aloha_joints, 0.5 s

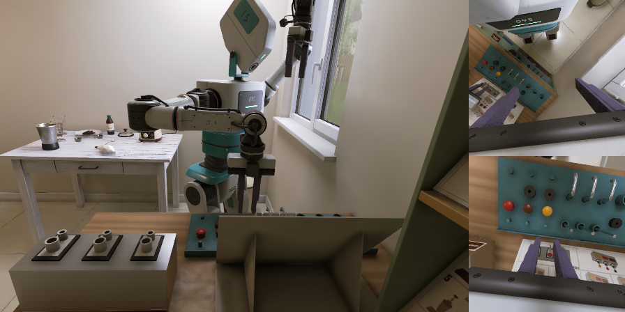R joints 89 77 -89 110 90 -91 83, 400 -394 160, -1 0 -100, 77 64 -1, 28. L joints 144 13 -89 73 -39 114 -107, 320 40 546, 0 0 -100, 0 100 0, 128. Torso joints 393. Base. Camera 720 -933 539, -54 78 -33, 81 59 5
[2.519, 0.226, -1.550, 1.283, -0.688, 1.996, -1.871, 1.00, 1.555, 1.344, -1.550, 1.917, 1.571, -1.585, 1.449, 0.22, 0.393, 0.000, 0.000, 0.000]

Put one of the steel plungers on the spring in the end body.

[2.519, 0.226, -1.550, 1.282, -0.688, 1.995, -1.871, 1.00, 1.523, 1.181, -1.538, 1.911, 1.554, -1.565, 1.597, 0.22, 0.393, 0.000, 0.000, -0.001]
